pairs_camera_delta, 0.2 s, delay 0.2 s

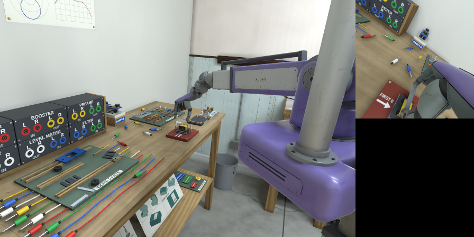R 15 -7 1166, -10 96 25, -88 -20 44, 29, tips 15 11 123, 15 78 123, 7 33 70, -8 29 64, -17 31 57. Base. Camera 466, 5 -95 -32

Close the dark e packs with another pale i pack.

position x=+22 y=+34 z=+44 rotation rx=+0.2 ry=-2.3 rz=-0.9 grip=-15 thumb thumb_x=+0 thumb_y=+10 thumb_z=-1 index index_x=+1 index_y=-11 index_z=+0 middle middle_x=+0 middle_y=+0 middle_z=+0 ring ring_x=+0 ring_y=+0 ring_z=-1 little little_x=+0 little_y=+0 little_z=+1 | base forward=+0 left=+0 turn_left=+0.0
